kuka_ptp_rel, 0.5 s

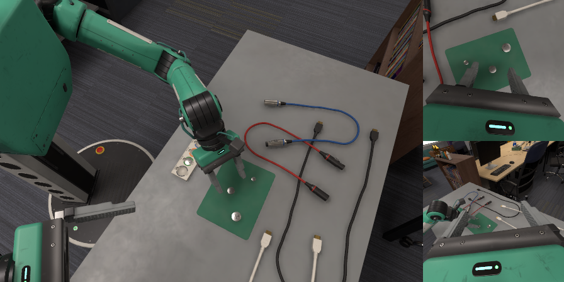R joints 25 72 17 135 -104 66 24, 502 -357 347, 89 34 -30, 36 -93 3, 110. L joints 57 0 -52 91 -138 88 13, 627 -148 63, 36 -43 -83, -79 -61 -2, 61. Torso joints 560. Camera 613 -380 703, -6 47 -88, 100 8 -2

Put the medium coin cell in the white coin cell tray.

R: PTP_REL {A1 -0.14, A2 -0.11, A3 0.14, A4 0.02, A5 -0.03, A6 0.05, A7 -0.07}
L: PTP_REL {A1 -0.20, A2 -0.74, A3 -0.80, A4 -2.34, A5 0.32, A6 -0.16, A7 -0.02}
